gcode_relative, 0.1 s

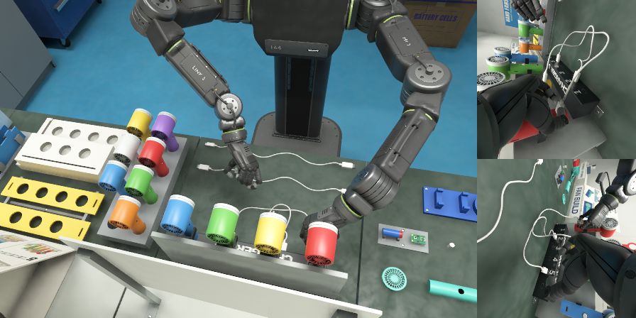R 592 -74 900, 59 -26 -76, 40 92 -1, 30, tips 13 10 91, 13 69 91, 6 36 62, -8 33 55, -18 33 50. L 727 139 912, 61 3 -79, 1 100 4, 4, tips 17 -25 91, 16 -46 92, 6 -38 53, -8 -37 47, -18 -35 42. Base. Camera 1002 109 1701, -51 -21 -83, -24 97 -10

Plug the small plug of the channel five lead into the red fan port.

T1 G91 G1 X0.0 Y0.0 Z0.0 A0.0 B0.0 C0.0 S30.1
T2 G91 G1 X-1.4 Y0.5 Z1.0 A0.0 B0.0 C0.0 S0.0
T2 M100 (thumb) 0.1 2.4 5.5
T2 M100 (index) -1.3 -4.5 6.5
